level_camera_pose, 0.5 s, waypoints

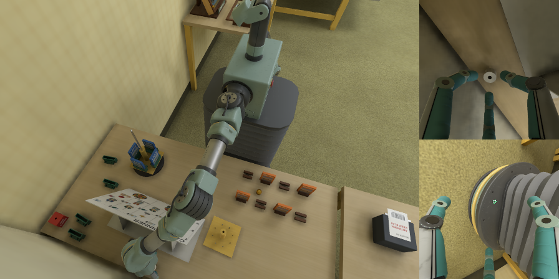R 367 1413 994, -5 87 -49, -68 -39 -62, 142, tips 0 -82 147, 71 41 147, -71 41 147. L -256 1035 39, -3 100 -9, 32 10 94, 46, tips 0 31 147, 27 -16 146, -27 -16 146. Base. Camera 1820, -1 85 53, 100 1 0
R592853498495587451432461438142t500500500i500500500m500500500 L436759260497600491532510594046t500500500i500500500m500500500 B500500500

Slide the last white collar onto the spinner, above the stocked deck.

L436765260497600491532510594046i499500500
